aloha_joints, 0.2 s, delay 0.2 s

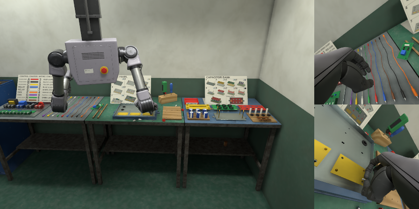R joints -35 11 110 -27 -52 47, 257 -398 816, -8 -18 -98, 87 -50 2, 0, tips 15 36 108, 21 54 110, 5 44 68, -12 41 60, -27 39 55. L joints 3 12 125 10 -90 6, 459 309 1008, 0 0 -100, -100 0 0, 19, tips 15 -30 124, 22 -63 125, 5 -64 125, -12 -63 122, -32 -65 109. Torso joints 552. Base. Camera -1302 -136 1599, 90 -18 -40, -20 -98 -1
[0.046, 0.203, 2.174, 0.167, -1.567, 0.111, 0.19, 0.015, -0.030, 0.124, 0.022, -0.063, 0.125, 0.005, -0.064, 0.125, -0.012, -0.063, 0.122, -0.032, -0.065, 0.109, -0.609, 0.193, 1.923, -0.475, -0.912, 0.824, 0.00, 0.015, 0.036, 0.108, 0.021, 0.054, 0.110, 0.005, 0.044, 0.068, -0.012, 0.041, 0.060, -0.027, 0.039, 0.055, 0.552, 0.000, 0.000, 0.000]

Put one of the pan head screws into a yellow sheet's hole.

[0.045, 0.203, 2.174, 0.167, -1.567, 0.111, 0.19, 0.015, -0.030, 0.125, 0.022, -0.063, 0.125, 0.005, -0.064, 0.125, -0.012, -0.062, 0.122, -0.032, -0.064, 0.109, -0.550, 0.068, 1.925, -0.476, -0.893, 0.786, 0.00, 0.016, 0.039, 0.106, 0.021, 0.051, 0.108, 0.005, 0.044, 0.068, -0.011, 0.041, 0.061, -0.027, 0.039, 0.055, 0.552, 0.000, 0.000, 0.000]
